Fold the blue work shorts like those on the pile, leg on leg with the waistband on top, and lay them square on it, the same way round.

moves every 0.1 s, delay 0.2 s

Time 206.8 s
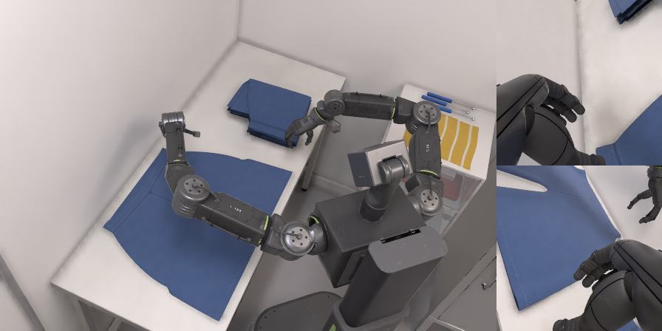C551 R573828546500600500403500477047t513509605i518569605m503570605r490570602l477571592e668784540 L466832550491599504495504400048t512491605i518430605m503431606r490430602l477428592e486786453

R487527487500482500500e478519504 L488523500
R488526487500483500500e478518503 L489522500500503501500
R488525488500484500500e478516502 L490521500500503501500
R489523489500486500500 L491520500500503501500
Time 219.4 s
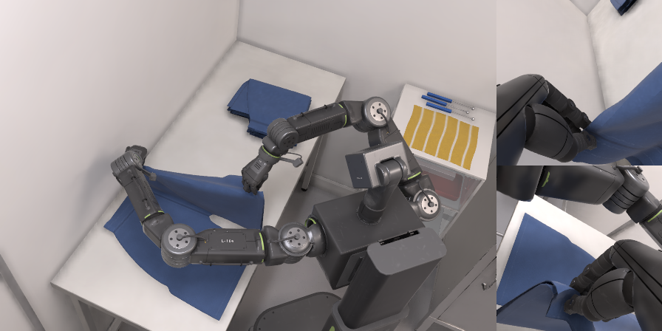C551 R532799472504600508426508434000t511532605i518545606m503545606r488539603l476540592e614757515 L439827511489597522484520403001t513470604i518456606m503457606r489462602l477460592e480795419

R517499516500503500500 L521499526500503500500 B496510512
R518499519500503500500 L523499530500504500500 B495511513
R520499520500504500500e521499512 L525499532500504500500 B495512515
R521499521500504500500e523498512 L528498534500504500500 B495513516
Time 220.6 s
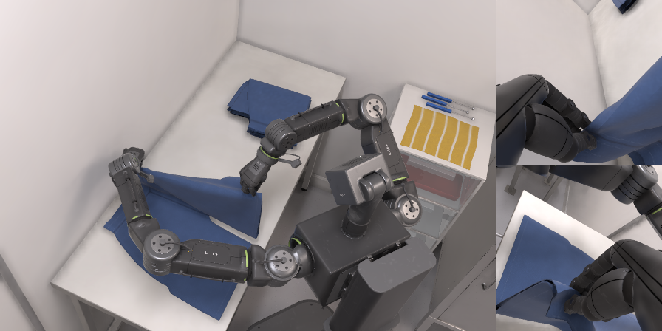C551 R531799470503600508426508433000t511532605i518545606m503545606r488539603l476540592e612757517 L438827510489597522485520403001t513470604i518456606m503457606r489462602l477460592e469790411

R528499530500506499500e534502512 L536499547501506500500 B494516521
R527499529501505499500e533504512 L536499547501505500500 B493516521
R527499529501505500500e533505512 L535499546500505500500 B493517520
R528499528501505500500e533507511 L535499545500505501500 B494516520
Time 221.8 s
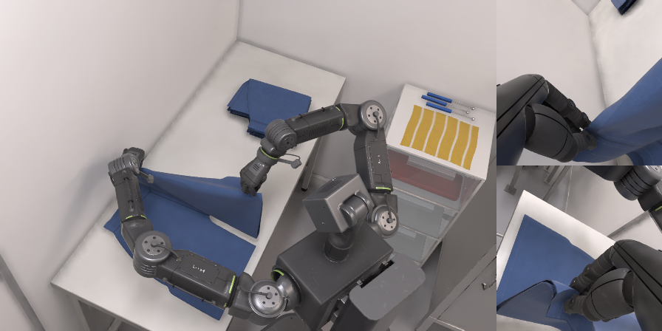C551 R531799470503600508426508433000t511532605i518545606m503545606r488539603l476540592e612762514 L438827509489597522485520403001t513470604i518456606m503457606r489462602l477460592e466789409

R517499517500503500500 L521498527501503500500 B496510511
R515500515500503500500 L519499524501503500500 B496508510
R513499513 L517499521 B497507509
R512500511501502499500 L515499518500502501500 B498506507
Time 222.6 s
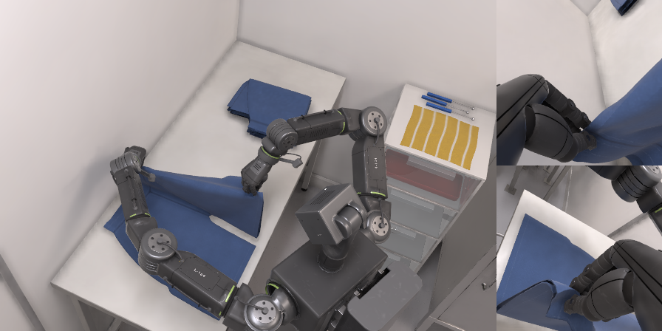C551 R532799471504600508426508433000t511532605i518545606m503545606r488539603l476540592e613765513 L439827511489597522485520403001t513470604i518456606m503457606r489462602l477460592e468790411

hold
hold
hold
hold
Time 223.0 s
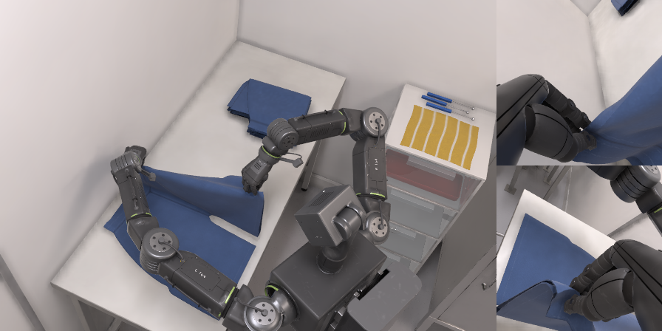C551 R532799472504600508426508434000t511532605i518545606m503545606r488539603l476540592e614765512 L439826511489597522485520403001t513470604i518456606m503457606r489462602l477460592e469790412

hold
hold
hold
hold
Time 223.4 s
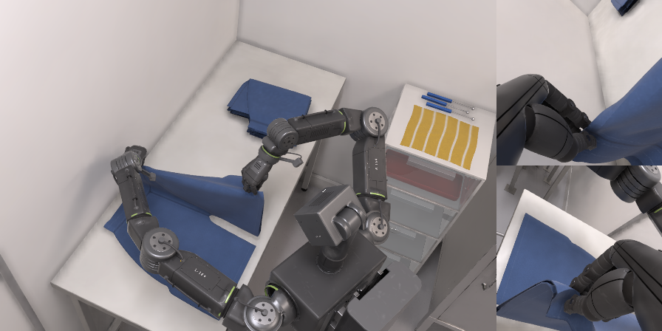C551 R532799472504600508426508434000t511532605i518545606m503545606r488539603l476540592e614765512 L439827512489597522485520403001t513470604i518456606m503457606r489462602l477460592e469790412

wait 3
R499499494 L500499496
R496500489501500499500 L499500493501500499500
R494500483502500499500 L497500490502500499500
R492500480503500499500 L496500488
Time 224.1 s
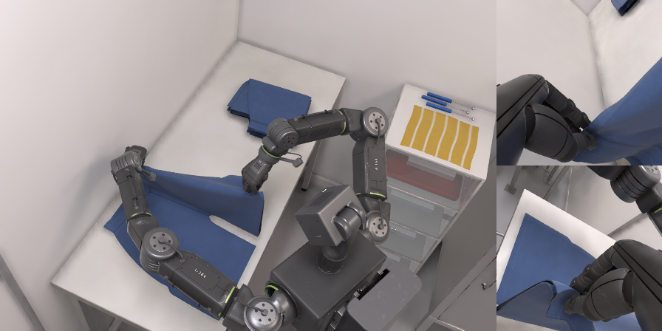C551 R532799471504600508426508434000t511532605i518545606m503545606r488539603l476540592e613765512 L439827511489597522485520403001t513470604i518456606m503457606r489462602l477460592e469790411

R491500477503500499500 L496500487502501499500
R490500475503500499500 L496500487502501499500
R489501473503500499500 L496501486503501498500
R488502472503500499500e476484488 L494501485503500498500
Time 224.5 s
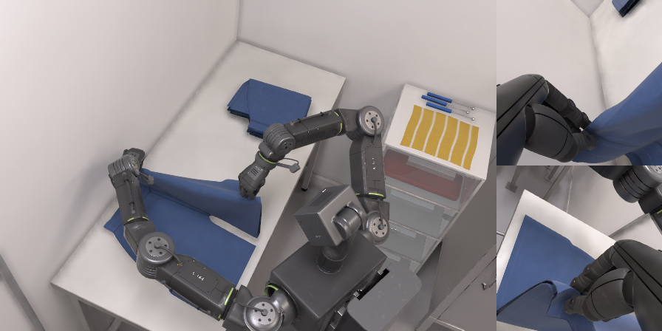C551 R530799466505599511426511434000t511532605i518545606m503545606r488539603l476540592e610762510 L438827509490597524485522404001t513470604i518456606m503457606r489462602l477460592e467791408

R488503470504500499500 L494502483503500498500
R488505469504500498500 L493502483503500498500
R487506467504501498500 L494503482503501498500
R486509467504501498500 L494504483503501498500
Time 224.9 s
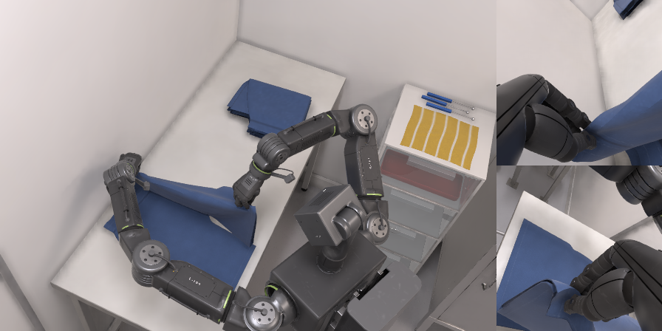C551 R525800457507599515426515434000t511532605i518545606m503545606r488539603l476540592e600756505 L436828504492596527485525405001t513470604i519456606m503457606r489462602l477460592e464792401

R486511466504500499500 L493506482503501498500
R486514466504500499500e468487477 L493507482504501498500
R486517466505500499500 L493509482504501498500
R487520466505500498500 L494511482504500497500
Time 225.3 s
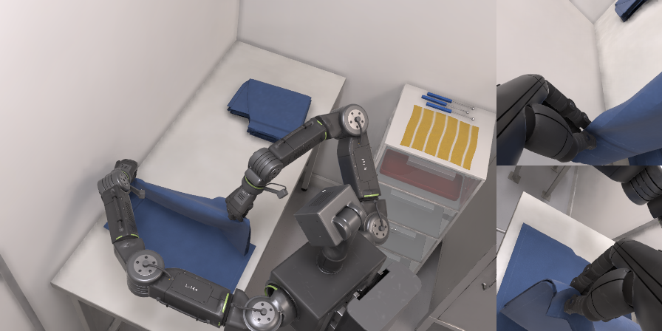C551 R521803447509598519426519436000t511532605i518545606m503545606r488539603l476540592e591752499 L434829499495595530484529406001t513470604i519456606m503457606r489462602l477460592e461795396

R487523467505500498500 L493512483504500497500
R488526468505500498500 L494514484503500497500
R488529469504500498500 L494514484503501498500
R489531471504500498500e467497471 L495515485503501498500e498512488
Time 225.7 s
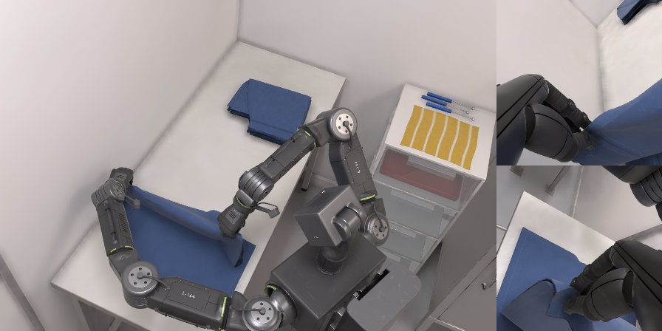C551 R517809437511596525427525437000t512532605i518545606m503545606r488539603l476540592e580748491 L432833493497594534485534407001t513470604i519456606m503457606r489462602l477460592e460799390

R490533472504500498500e468499470 L495515485504501498500e498512489
R491533474505500499500e467506474 L496516486504500497500
R492534477505500499500e465518483 L495517487504500497500
R492534479505500499500e464528490 L496517489504500497500
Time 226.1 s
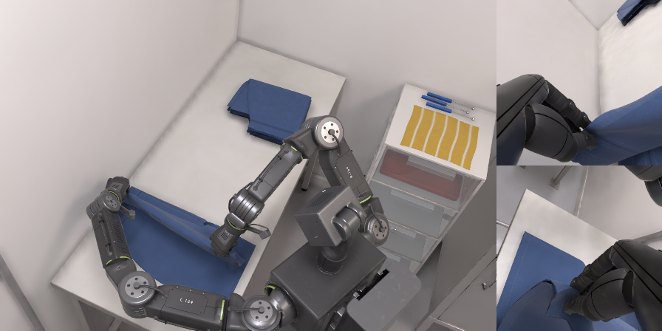C551 R513819428514595529427530438000t512532605i518545606m503545606r489539603l476540592e570748481 L430838489500593538485537408001t513470604i519456606m503456606r489462602l477460592e459803386

R493535481504500498500e465532493 L496517490
R494534483504500499500e467533493 L497516490503500498500
R495534485504500499500e470533493 L498516491503501498500
R496533487504500499500e473534494 L498516492504501498500
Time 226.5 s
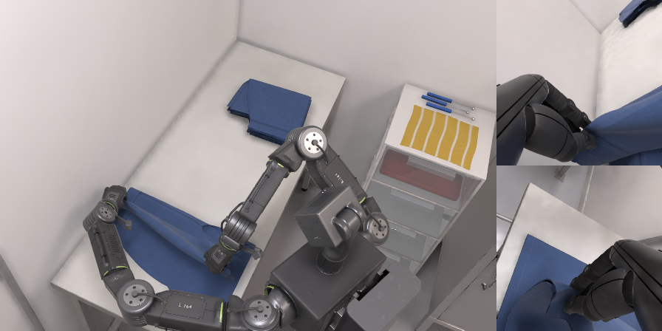C551 R510829421516593534428534440000t512532605i518545606m503545606r489539603l476540592e559756478 L428843485503591541486541410001t513470604i519456606m503456606r489462602l477460592e459807383

R497532489504500499500e476535495 L498516493
R498531491504500499500e478535496 L499515495503500498500i496529483
R498529492504499499500e481535497 L500514496503500498500
R499527493503500499500e483536498 L500513496
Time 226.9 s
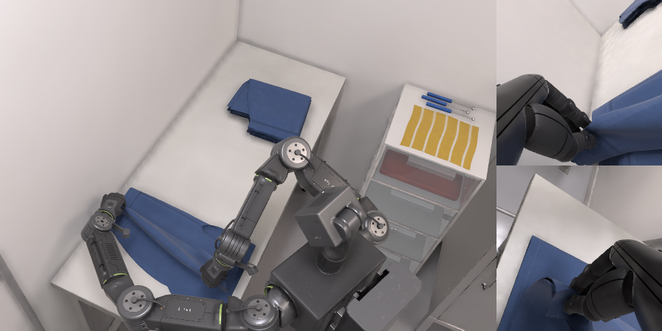C551 R508840417517591539428538442000t512532605i518545606m503545606r489539603l476540592e551767476 L427848483505590544486545412001t513470604i519456606m503456606r489462602l477460592e459812381

R499525494503500499500e485536499 L500513496502500499500
R500523495503500499500e487535499 L500511497502500499500
R500521496e490531499 L500510498502500499500
R500518496502500499500e492525498 L501508498502500499500
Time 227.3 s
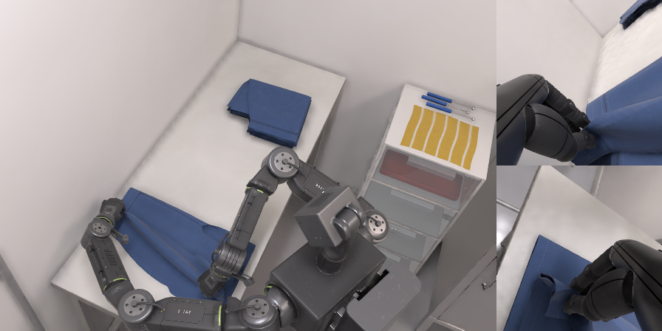C551 R507848415518589542429541443000t512532605i518545606m503545606r489539603l476540592e546777475 L427853482506588547487547413001t513470604i518455606m503456606r489462602l477460592e460815381

R501512497e495517498 L501506499
hold
hold
R501500500
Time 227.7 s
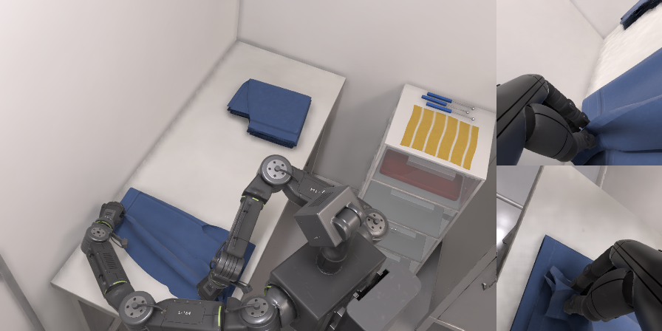C551 R507853414519588544430543444000t512532605i518545606m503545606r489539603l476540592e544783474 L426855481507587548487549414001t513469604i518455606m503456606r489462602l477460592e460817381

L502499500
hold
R502499500 L502498500
R503494503e502503506 L502496502
R505487507499500501500e506502513 L503493504
R507480512498500501500 L505489506499500501500
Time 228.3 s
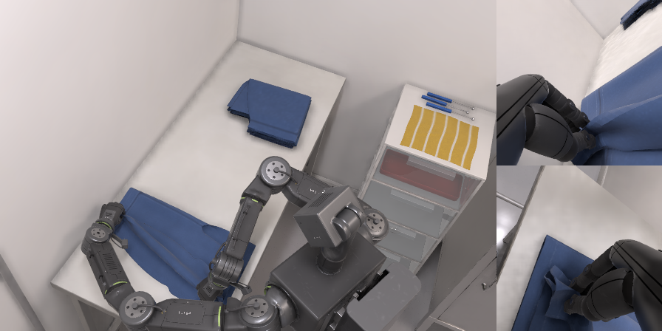C551 R507854414519588544430543444000t512532605i518545606m503545606r489539603l476540592e544784474 L426856481507587548487549414001t513469604i518455606m503456606r489462602l477460592e460817381

R509476514498500501500 L506487508
R510472517498500501500 L506484509499500502500
R511469518498500501500 L506483509
R512466521497500501500e522482524 L507481510499499502500
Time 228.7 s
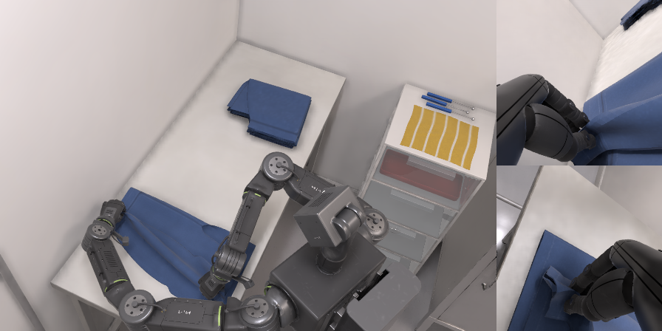C551 R508849417518589542429542443000t512532605i518545606m503545606r489539603l476540592e547783479 L427853483507588548487548413001t513469604i518455606m503456606r489462602l477460592e460815382

R513465523497500501500e526475524 L508481512
R514463525496500501500e531468523 L509480513498499502500
R515462527496500502500e535467523 L508479514498500502500
R516461530496500502500e540465522 L509479515498500502500
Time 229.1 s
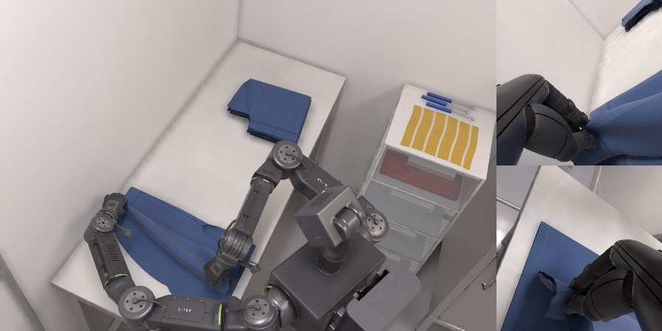C551 R512838424517590539429539442000t512532605i518545606m503545606r489539603l476540592e555775488 L429848487505588547487547413001t513469604i518455606m503456606r489462602l477460592e459811384

R517461532496500502500e542470522 L509479517498500502500
R518462534495500502500e544480526 L511480518497499503500
R518463536495500502500 L511480519496499504500
R519466538494500502500 L511482520496499504500
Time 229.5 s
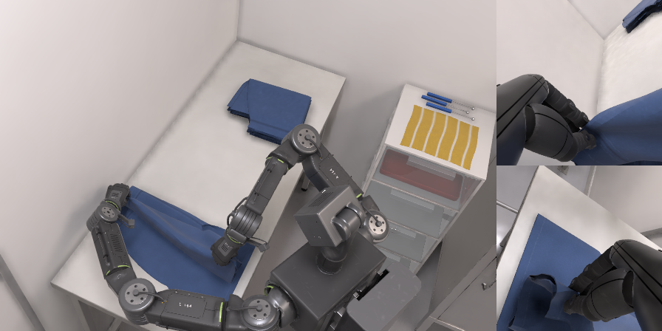C551 R516827434515593535428534440000t512532605i518545606m503545606r489539603l476540592e568766496 L431842491504589545486545412001t513470604i518455606m503456606r489462602l477460592e459807388

R520468540494500502500 L511483521496499504500
R520471540494500502500 L511484521496499503500
R520473540494500502500e549503522 L512485521496499503500
R520475539495500502500e549499516 L512486520496499503500
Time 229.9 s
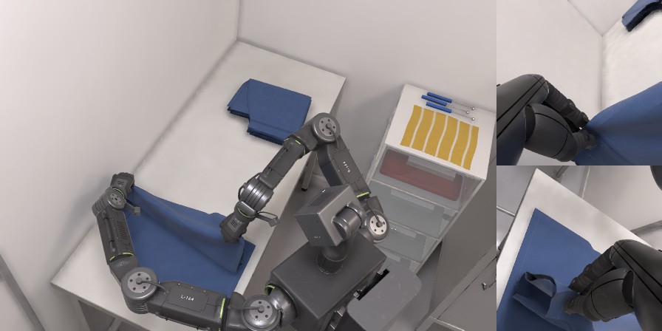C551 R521817444512595529427529438000t512532605i518545606m503545606r489539603l476540592e579765503 L433837497500591541485541410001t513470604i518455606m503456606r489462602l477460592e460803392

R519476538495500502500e547500513 L511487520496499504500
R518478537495500502500e542505512 L511488519496499503500
R517480535495500502500e536511512 L510489518496500503500
R516483532496500502500e529515511 L509490516497500503500
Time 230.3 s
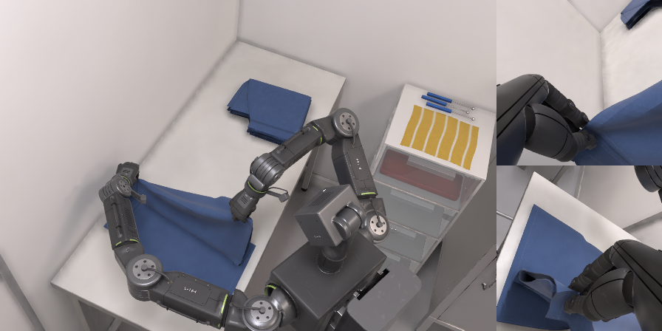C551 R526809456510597523427523436000t512532605i518545606m503545606r489539603l476540592e594766510 L436833503497593537485536408001t513470604i518456606m503456606r489462602l477460592e462798398

R515485529496501501500e525516510 L508491514497500503500
R513487525497501501500 L507492512
R511489521 L507493511498499502500
R506495510 L504497505499499501500t507456469
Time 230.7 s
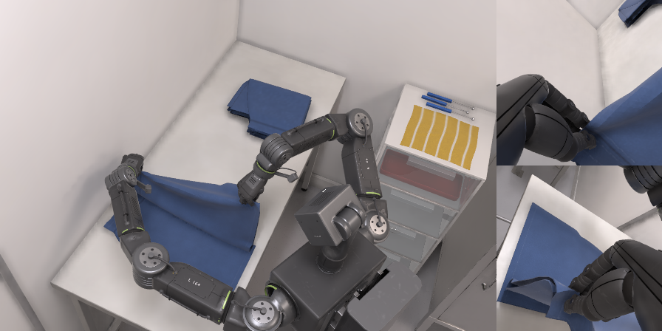C551 R531804467508598518426518435000t512532605i518545606m503545606r489539603l476540592e605770514 L439830509494594533484532407001t513470604i518456606m503456606r489462602l477460592e465795405

R501501500501500500500 L501501499500500500500
R497507490502500499500 L498503493501500499500
R494511484503500499500 L497505490502500499500
R494513481504500498500 L496506489503500499500
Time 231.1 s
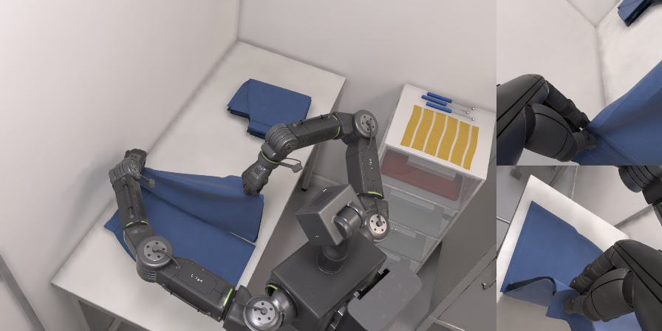C551 R533802472507598516426516435000t512532605i518545606m503545606r489539603l476540592e609772515 L440829512493595531484530406001t513470604i518456606m503456606r489462602l477460592e466794408

R493515479504500498500 L497507488503500498500
R493517478504500498500 L496508487503500498500
R492519476504500498500 L496508487503501498500
R492520475505500498500e474493492 L495510486503501498500
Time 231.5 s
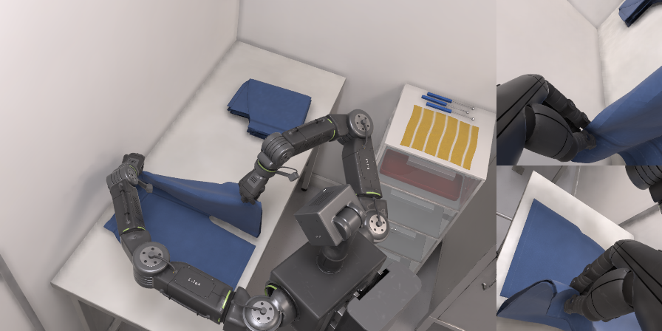C551 R531806466509597521426521436000t512532605i518545606m503545606r489539603l476540592e602770513 L439831508495594534485533407001t513470604i518456606m503456606r489462602l477460592e464797403

R491521474505500498500e472492490 L495510485503501497500
R491523473505500498500e470492489 L494511484503500497500
R491524472505500498500 L495512484504501497500
R491526472506499498500 L495512484504501497500
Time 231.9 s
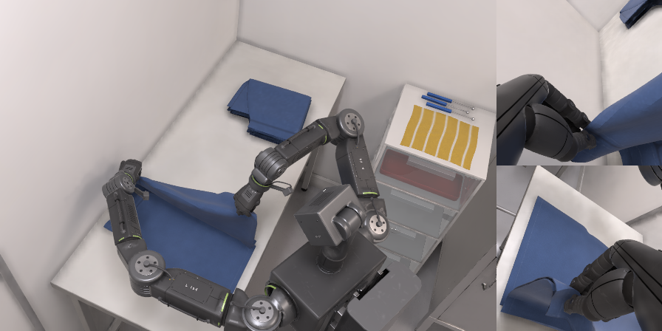C551 R528812460511596525426525437000t512532605i518545606m503545606r489539603l476540592e596769511 L437834505497593537485536408001t513470604i518456606m503456606r489462602l477460592e463799400

R491527472506499498500 L495513485504501497500
R491528472506500498500 L495514485504500497500
R491529473506500498500 L495514485504500497500
R492530474505500498500 L495515485
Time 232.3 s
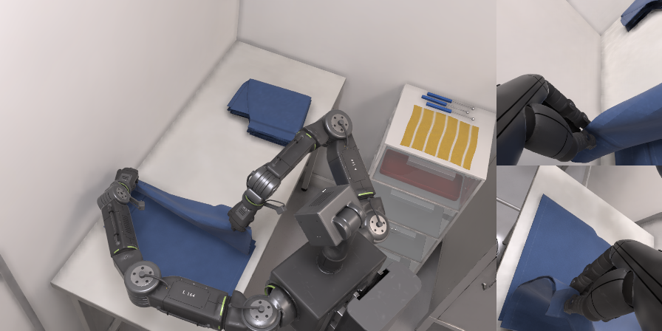C551 R525821450514594532428532439000t512532605i518545606m503545606r489539603l476540592e583766506 L435839500501591541485541410001t513470604i518456606m503456606r489462602l477460592e461805394

R492531475505500498500 L496515486503501498500
R493531476505500498500e466504479 L496515487503501498500
R493531478505500498500e468504478 L497515488503501498500
R494531479505500499500 L497516488502500498500
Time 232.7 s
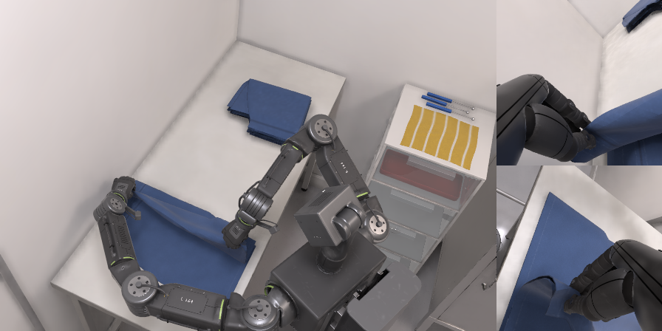C551 R522829443516592537428537441000t512532605i518545606m503545606r489539603l476540592e574767501 L434843496503590544486544411001t513470604i518456606m503456606r489462602l477460592e460808390

R494530480504500499500 L497515489502500498500
R495529481504500499500 L497515490502500498500
R495528483504500498500e474518485 L498514491502501498500
R496526484504500499500e475526488 L498513491502501498500
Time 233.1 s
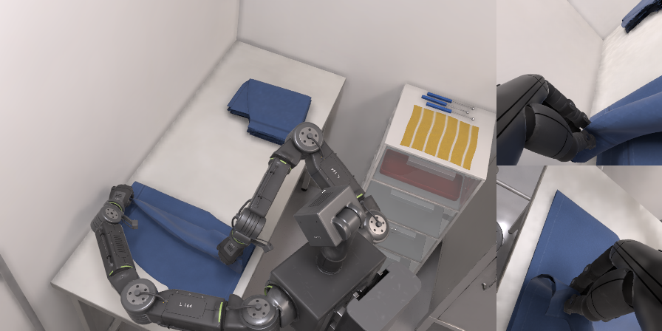C551 R520839437518589542429541443000t512532605i518545606m503545606r489539603l476540592e564768494 L432848492505588547487547413001t513470604i518455606m503456606r489462602l477460592e460813387

R496525485503500499500e477533491 L499513492502501498500
R497523486503500499500e480535493 L498511493502500498500
R497521487503500499500e483535494 L499510494
R498518489e486533494 L499509494502500499500
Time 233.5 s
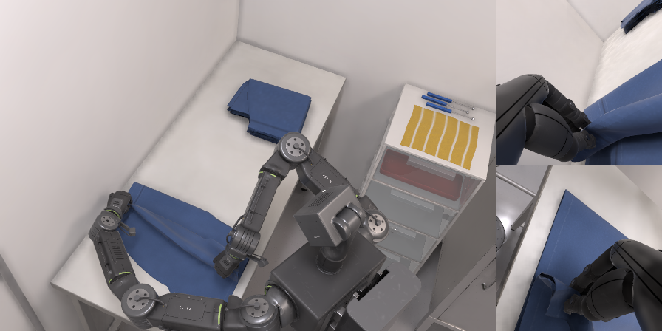C551 R518848431520587546430545445000t512532605i518545606m503545606r489539602l476540592e555777488 L431853489508587549487549414001t513470604i518455606m503456606r489462602l477460592e461817386

R498515490502500499500e489527495 L500507495
R499510493 L500505496501500499500
R500505496501499500500
R501502498
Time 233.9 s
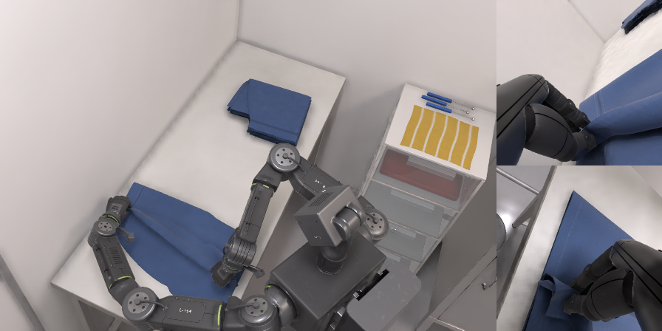C551 R517854428521585548430547446000t512532605i518545606m503545606r489539602l476540592e551785487 L430856488509586550488551415001t513469604i518455606m503456606r489462602l477460592e461819385

hold
hold
hold
R501500499 L501499499
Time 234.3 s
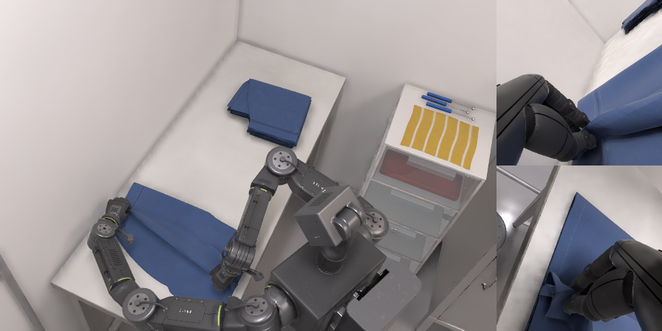C551 R516855427521585549431548446000t512532605i518545606m503545606r489539602l476540592e550787486 L430857487509586550488551415001t513469604i518455606m503456606r489462602l477460592e462820385

R500500497 L500499498
R499501495 L499500496
R498502494 L499500495
R498502493 L498501494
R498502493 L498501494
R499502494 L498501495
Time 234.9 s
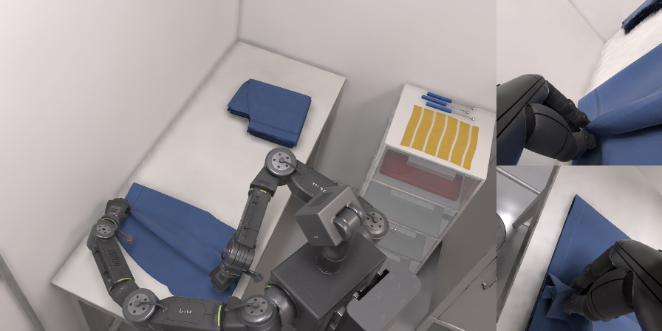C551 R516856426521585549431548446000t512532605i518545606m503545606r489539602l476540592e549787484 L430857486509586550488551415001t513469604i518455606m503456606r489462602l477460592e461820384

R499501495 L499501496
L500500497
R500500498
hold
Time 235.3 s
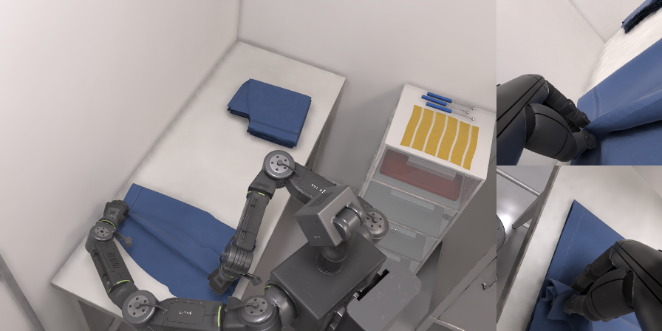C551 R515856424521585549431548446000t512532605i518545606m503545606r489539602l476540592e548788483 L429857485509586550488551415001t513469604i518455606m503456606r489462602l477460592e462821384

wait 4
L501500499
hold
hold
hold
R501500498 L501499499
R500500496 L500499499
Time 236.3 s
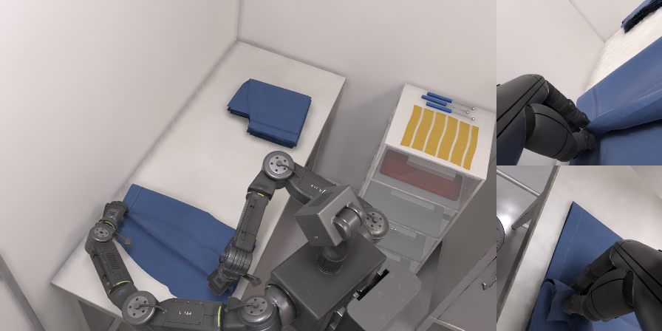C551 R515856424521585549431548446000t512532605i518545606m503545606r489539602l476540592e548788483 L429858484509586550488551415001t513469604i518455606m503456606r489462602l477460592e462821383

R499500494 L500499498
R498499492 L500499498
R497499491 L500499497
R497499491 L500499497
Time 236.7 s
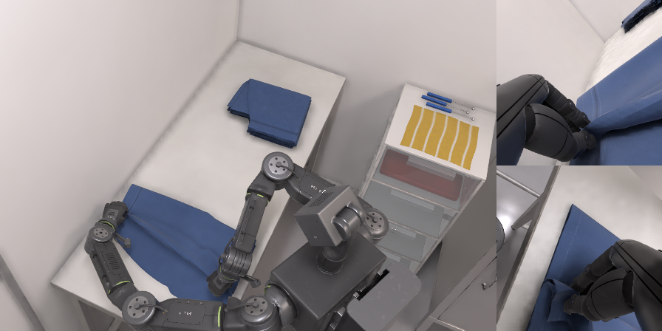C551 R514857422521585549431548446000t512532605i518545606m503545606r489539602l476540592e547788481 L428858484510586550488551415001t513469604i518455606m503456606r489462602l477460592e461821383

R497499492
R498499493 L500499498
L500499499
R500500497
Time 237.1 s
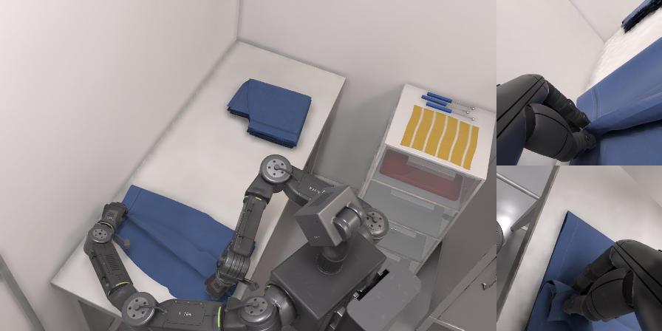C551 R513856420521585549431548446000t512532605i518545606m503545606r489539602l476540592e546789479 L428858483510586550488551415001t513469604i518456606m503456606r489462602l477460592e461821383

hold
hold
hold
R501501499494500503500t508546467i497473484e505512511 L501499499494500503500t507457471
R500503499488500506500t506535480i498482491m501493495r501501499l499505501e511524522 L501498499488499506500t504467482i498519491m501508495r499494501l498495501
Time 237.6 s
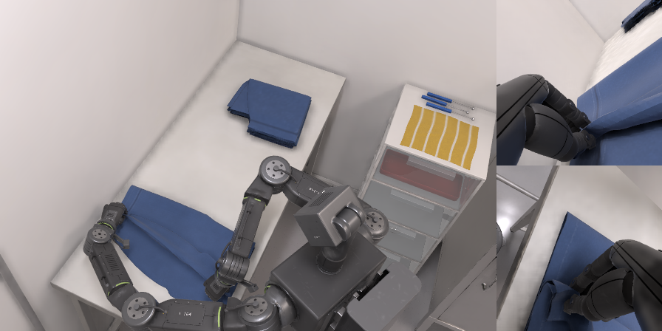C551 R512857419521585549431548446000t512532605i518545606m503545606r489539602l476540592e545789478 L428858483510586550488551415001t513469604i518456606m503456606r489462602l477460592e461821383

R498503497482500508500t502507496i499502498m501508499r499514501l498516502 L501498496483499508500t501492496i500496499m500492498r499483501l497485501e494473504
R497501495480501509500t501485499i500517499m501516499r499522500l500524500e518537530 L499497493481499509500t500513500i500483499m500483499r500478501l499479501
R496499492479501509500t501480500i500518499m501516500r501518500e518541525 L498497490481499509500t500518501i500481499m500485499r501482500l501480499
R495498490480500509500t501477500i500517499m500513500r502509499l502509499e519543523 L497497488480498509500t500520501i499483498m500486500r501489499l502489499
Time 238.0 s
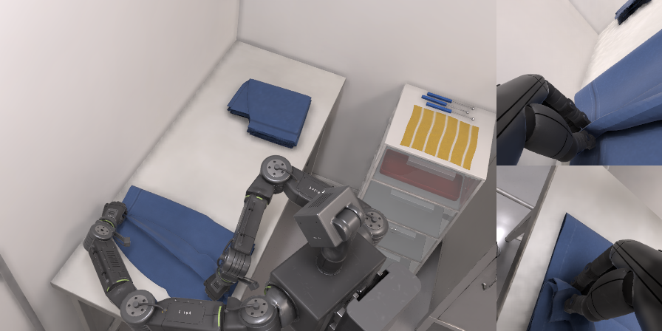C551 R512857419517590540429540442001t512533605i518547606m503547605r489544603l475545593e548794483 L428858483506590542486543411003t513469604i518454606m504453606r488455603l475454593e460817383

R494498490480500510500t500490500i500506500m500505501r501506499l501505499e519536520 L498496488480498509500t500509500i500493499m500494500l502494499
R494498491480500510500t500498500 L498496488480498509500t500502500i500499500m500498500l501498499
R495497491479500510500t500502500i500498500r500503500 L498496489480499509500t500498500i500502501
R495496491479500509500 L498495489480499509500
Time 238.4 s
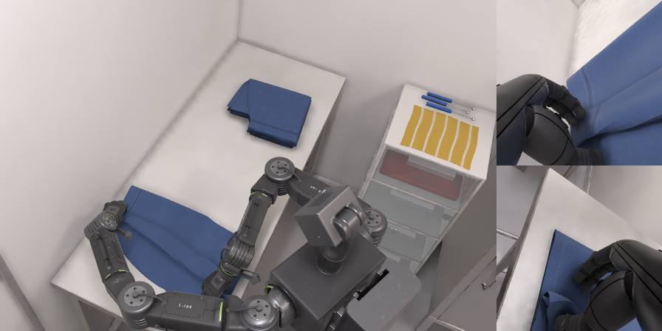C551 R509857415507598517426517435040t513513604i518565605m503564605r489562602l476565592e554808492 L426858478496598520485519403039t513487604i518434604m503435605r489436602l477435592e459806384

R495496491479500509500i500499500 L497495489480499509500
R495497491480500509500 L498495489481499509500
R495497490485500507500 L497496489486499507500
R495499490 L497497489
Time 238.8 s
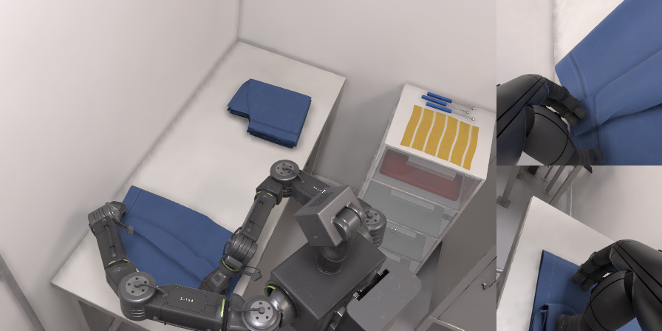C551 R507856411498600494425495434037t513514604i518564605m503564606r489564602l476566592e560816496 L425857474487599499485497401036t513485604i518436605m503436605r489436602l477434591e459799388

R495499489 L497498489
R495500489 L497498490
R496499489 L497498490
R497500490 L498498491
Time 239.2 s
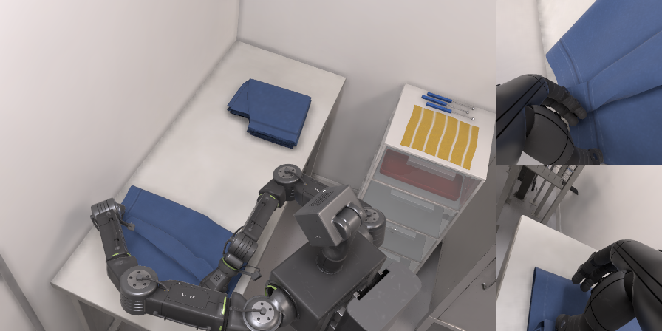C551 R505856408493599484426485435036t513515604i518564605m503564606r489564602l476566592e561820496 L424856471482598489486487402036t513485604i518436605m503436605r489436602l477434591e459798388

R497499490 L498499491
R497500490 L498499491
R496500490 L497499491
R496500490 L497499490
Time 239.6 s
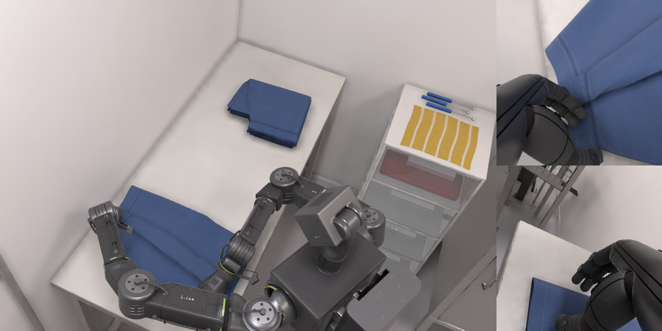C551 R504856405493598484426484435036t513515604i518564605m503564606r489564602l476566592e559820493 L422856468482598489486487402036t513485604i518436605m503436605r489436602l477434591e459798385

R496499490 L497499490e499498496
R497499490 L498499491
R497499490 L498499491
R497499491 L498498491
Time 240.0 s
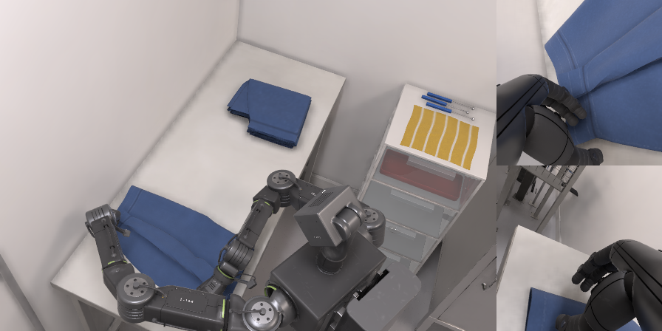C551 R502856401494599484426485435036t513515604i518564605m503564606r489564602l476566592e556821490 L421856465482598489486487402036t513485604i518436605m503436605r489436602l477434591e458797383

R498495492 L498495492
R500489493501500500500 L498491493501500500500
R501483495 L499486494
R502478496502500499500 L499482494502500499500
